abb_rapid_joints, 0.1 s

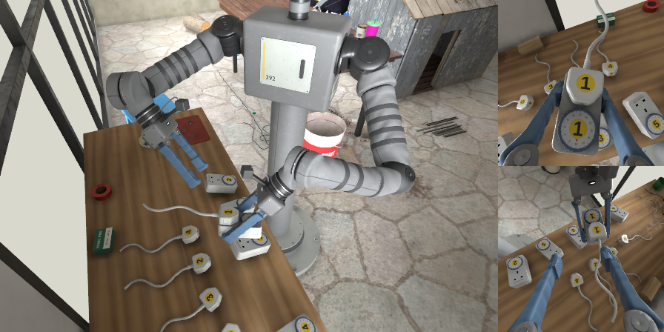R joints 66 34 -46 95 -119 106 -95, 562 -71 1075, 3 64 -77, 90 32 30, 72. L joints 46 30 -42 107 -149 85 -45, 608 46 966, 45 -56 -70, -89 -38 -26, 59. Camera 990 273 1611, -65 -30 -69, -42 91 0
T_ROB_R: MoveAbsJ [66.4,34.3,-46.2,95.5,-119.1,106.0,-94.8], vmax, fine, tool0;
T_ROB_R: g_MoveTo 72.5;
T_ROB_L: MoveAbsJ [45.7,30.4,-42.3,107.0,-148.7,85.1,-45.1], vmax, fine, tool0;
T_ROB_L: g_MoveTo 58.6;

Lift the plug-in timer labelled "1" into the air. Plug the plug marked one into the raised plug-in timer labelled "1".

T_ROB_R: MoveAbsJ [64.9,41.9,-43.5,100.9,-115.0,108.2,-96.6], vmax, fine, tool0;
T_ROB_L: MoveAbsJ [38.1,32.5,-33.3,103.2,-141.1,77.4,-46.3], vmax, fine, tool0;
T_ROB_L: g_MoveTo 48.9;
